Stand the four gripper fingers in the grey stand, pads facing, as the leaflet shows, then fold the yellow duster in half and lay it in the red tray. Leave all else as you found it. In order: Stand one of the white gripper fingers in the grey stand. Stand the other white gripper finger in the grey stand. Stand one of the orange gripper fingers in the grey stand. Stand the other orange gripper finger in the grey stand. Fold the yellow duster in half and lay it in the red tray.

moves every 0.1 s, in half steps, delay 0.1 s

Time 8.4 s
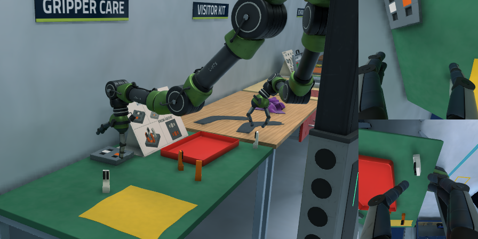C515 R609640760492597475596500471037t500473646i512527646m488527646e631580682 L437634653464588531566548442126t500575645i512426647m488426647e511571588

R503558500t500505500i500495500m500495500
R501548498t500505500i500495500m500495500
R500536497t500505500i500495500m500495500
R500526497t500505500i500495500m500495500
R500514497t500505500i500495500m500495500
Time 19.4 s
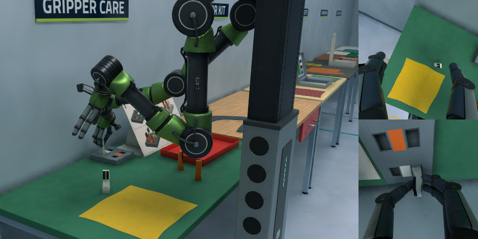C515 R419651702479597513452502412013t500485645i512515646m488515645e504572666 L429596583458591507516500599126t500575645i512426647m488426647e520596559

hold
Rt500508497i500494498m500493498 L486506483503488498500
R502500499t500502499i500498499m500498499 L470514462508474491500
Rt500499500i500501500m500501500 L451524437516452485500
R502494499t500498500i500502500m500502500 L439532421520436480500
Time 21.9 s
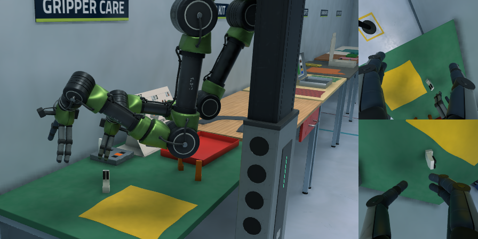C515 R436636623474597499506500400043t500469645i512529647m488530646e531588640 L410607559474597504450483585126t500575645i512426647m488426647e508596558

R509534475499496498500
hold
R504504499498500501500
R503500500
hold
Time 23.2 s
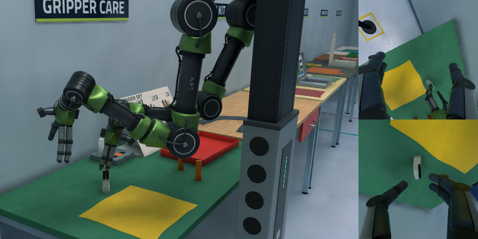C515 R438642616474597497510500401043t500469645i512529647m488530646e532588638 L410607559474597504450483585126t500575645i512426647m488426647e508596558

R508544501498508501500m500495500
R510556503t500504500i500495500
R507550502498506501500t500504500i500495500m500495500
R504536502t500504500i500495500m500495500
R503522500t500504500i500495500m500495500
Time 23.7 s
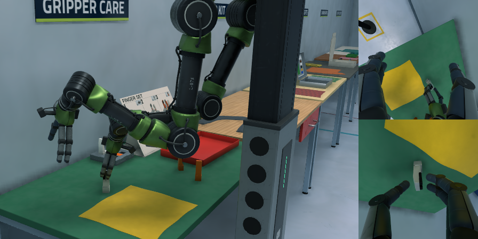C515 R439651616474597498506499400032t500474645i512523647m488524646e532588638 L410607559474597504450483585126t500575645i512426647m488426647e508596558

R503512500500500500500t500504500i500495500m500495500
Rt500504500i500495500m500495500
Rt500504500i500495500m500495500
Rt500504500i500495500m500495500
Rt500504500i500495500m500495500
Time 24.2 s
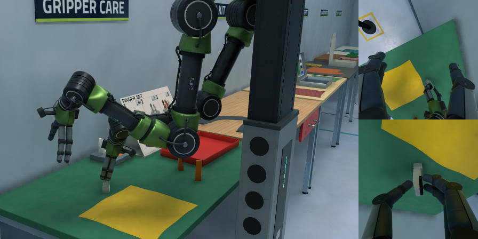C515 R439653616474597498506499400019t500480645i512516647m488517646e531587638 L410607559474597504450483585126t500575645i512426647m488426647e508596558

Rt500504500i500495500m500495500
Rt500499500i500499499m500495500
Rt500504498i500496498m500497498
Rt500509496i500493497m500494497
Rt500514494i500490496m500493496
Rm500492497
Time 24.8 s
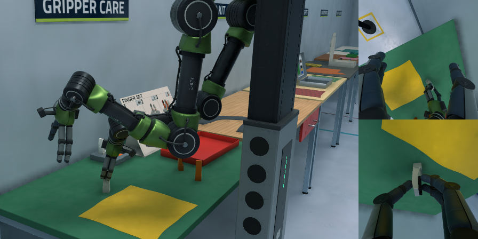C515 R439653616474597498506499400014t500482645i512513646m488513646e531587638 L410607559474597504450483585126t500575645i512426647m488426647e508596558

Rt500511496
R507482502m500491497
R511454504
R532432518
R564420539
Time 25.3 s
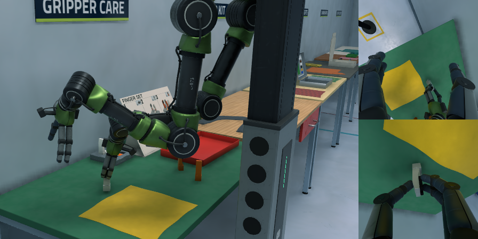C515 R439651616474597498505499400013t500483644i512513646m488514646e532588638 L410607559474597504450483585126t500575645i512426647m488426647e508596558

R596424562
R616434577
R607448594
R577464615
R532478629502502499500
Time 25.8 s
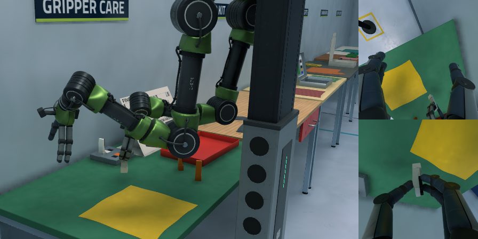C515 R457636628473596497506499400013t500483644i512513646m488514646e550594648 L410606559474597504450483585126t500575645i512426647m488426647e508596558

R490492640502506499500
R459500643500512500500
R442504644500520500500
R435504644500528500500
R434504643500534500500
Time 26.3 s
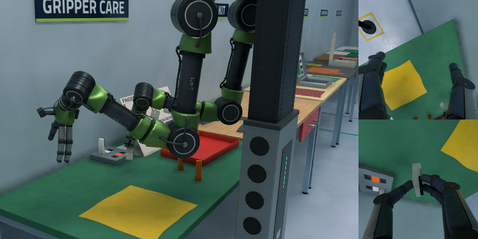C515 R455634657474597498500498400013t500483644i512513646m488514646e554595654 L410607559474597504450483585126t500575645i512426647m488426647e508596558

R434504643500538500500
R431504642501538502500
R431504642503538500500
R431506642503538500500
R433510641500536500500
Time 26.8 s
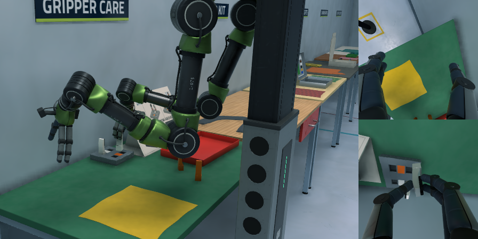C515 R440635687475597504475497403013t500483644i512513646m488514646e535591659 L410607559474597504450483585126t500575645i512426647m488426647e508596558

R435516637500532500500
R446526616500524500500
R464540581501516502500
R482542545
R495528519501504502500
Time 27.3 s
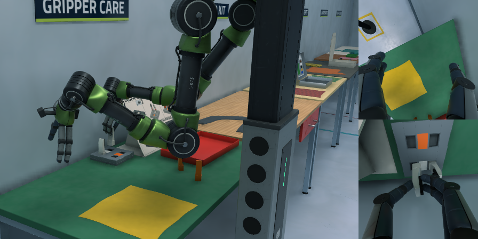C515 R427640713477597509455497411013t500483644i512513646m488514646e516580670 L410607559474597504450483585126t500575645i512426647m488426647e508596558

hold
hold
hold
hold
hold
R502504499498500501500
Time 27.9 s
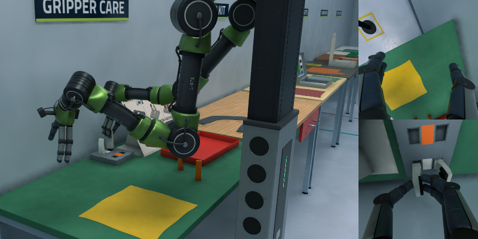C515 R426644716477597509454497411013t500483644i512513646m488514646e514578671 L410607559474597504450483585126t500575645i512426647m488426647e508596558

R504508499497500502500t500510497i500490496m500490496
R504510499495500504500
R504510499
R503510500
R503510500
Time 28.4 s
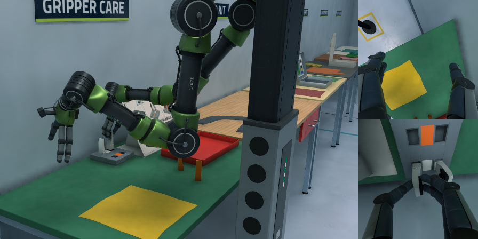C515 R426646716475597508454495412013t500483644i512513646m488513646e514579671 L410606559474597504450483585126t500575645i512426647m488426647e508596558

R501510502
R500510500
R502512499
R502512499
R503512500
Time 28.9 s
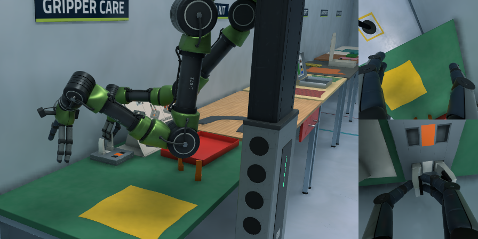C515 R426648716475597507454495412013t500483644i512513646m488513646e514578672 L410607559474597504450483585126t500575645i512426647m488426647e508596558

R503510500
R504508499
R502504499
hold
R503502500
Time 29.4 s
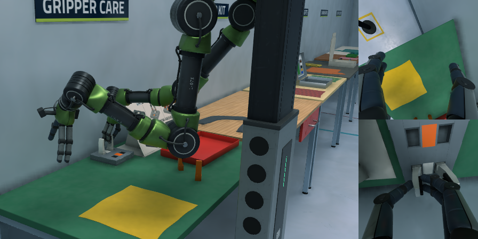C515 R426650716475597507454495412013t500483644i512513646m488513646e513578672 L410606559474597504450483585126t500575645i512426647m488426647e508596558

R503498500
hold
hold
hold
hold
hold
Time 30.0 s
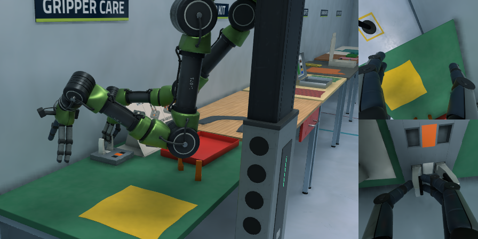C515 R426650716475597507454495412013t500483644i512513646m488513646e513578672 L410607559474597504450483585126t500575645i512426647m488426647e508596558

Rt500506498i500495498m500495498 Lt500492500i500508500m500508500
Rt500501500i500499500m500499500 Lt500488500i500512500m500512500
Rt500499500i500501500m500501500 Lt500488500i500511500m500511500
Rt500497500i500503500m500503500 Lt500489500i500511500m500511500
Rt500496500i500504500m500504500 Lt500489500i500511500m500511500
Rt500492500i500509500m500509500 Lt500489500i500511500m500511500
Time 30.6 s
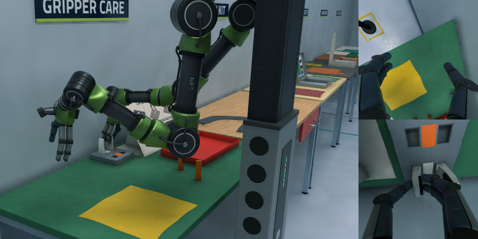C515 R426650716475597507454495412017t500481645i512515647m488515646e513578672 L410607559474597504450483585106t500562646i512439647m488439647e508596558

Rt500488500i500514500m500513500 Lt500489500i500511500m500511500
Rt500491501 Lt500489500i500511500m500511500
Rm500508500 Lt500489500i500511500m500511500
Lt500489500i500511500m500511500
Lt500489500i500512500m500512500
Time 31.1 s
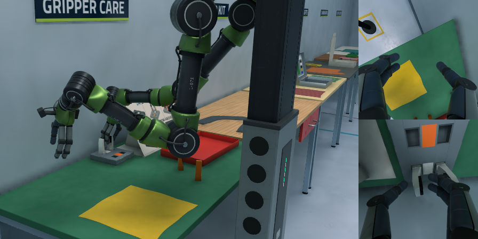C515 R426650716475597507454495412042t500470645i512529647m488528646e513578672 L410607559474597504450483585073t500545646i512456647m488456647e508596558

Lt500489500i500511500m500511500
Lt500494499i500505499m500505499
Li500502500m500502500
Lt500494499i500505499m500505499
Lt500486497i500511498m500511498
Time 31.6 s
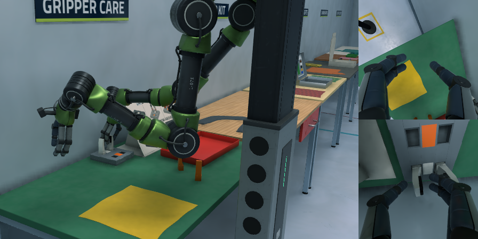C515 R426650716475597507454495412044t500469646i512530647m488530646e513578672 L410607559474597504450483585048t500533645i512468646m488468646e508596558

Lt500497500i500502500m500502500
Lt500503501
hold
R502496499
R502484499
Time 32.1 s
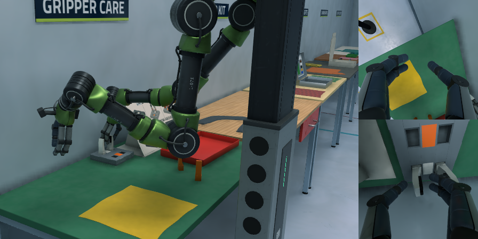C515 R426650716475597507454495412044t500469646i512530647m488530646e513578672 L410607559474597504450483585041t500529645i512471646m488471646e508596558

R503462500
R503440498
R503422490
R501408472
R500396444
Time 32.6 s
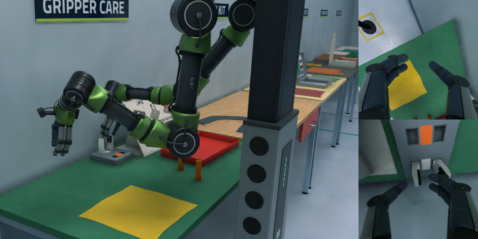C515 R426642715475597507454495412044t500469646i512530647m488530646e515579671 L410607559474597504450483585043t500531646i512470646m488470646e508596558

R500392419
R500396396
R499402382500498503500
R497408373501494507500
R499412372501484512500
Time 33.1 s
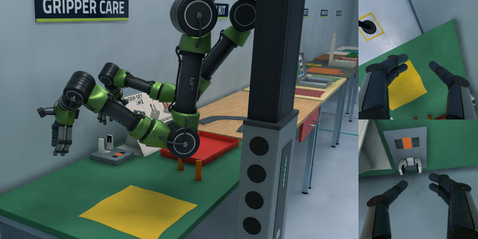C515 R426620698474596508454495411044t500469646i512530647m488530646e516581664 L410607559474597504450483585043t500531646i512470646m488470646e508596558

R500414370501472517500
R500416370502462522500 L510496513500502500500
R500416370502458522500 L522492538498508501500
R502416372503454520500 L538488569498518501500
R504414372504452518500 L555484599497528502500
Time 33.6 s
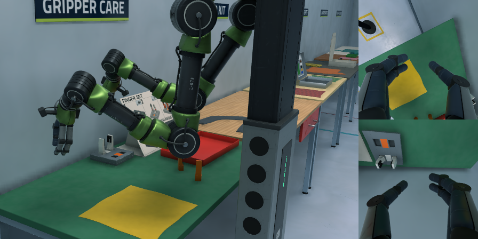C515 R425602670462592503473492404044t500469646i512530647m488530646e521584654 L411606561474597504451484586043t500531646i512470646m488470646e509596558

R520420383505452516500 L566480621498536504500
R545430402505454516500 L572478631498540504500
R574452445508462514500 L574478635498544504500
R599478507509474508500 L576478636497548502500
R612500560512484503500 L574478637497552502500
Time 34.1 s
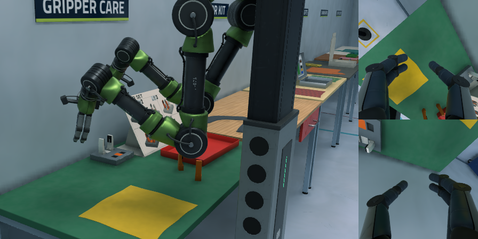C515 R431586647452587492507495400044t500469646i512530647m488530646e528587648 L424603585474596508474485596043t500531646i512470646m488470646e517596559

R617512594513492497500 L574480637497554502500
R614518604515496493500 L576484636498556504500
R610518609517500489500 L580490633498558504500
R609518608517502486500 L588502626497560502500
R609518608516506485500 L596514620497560502500
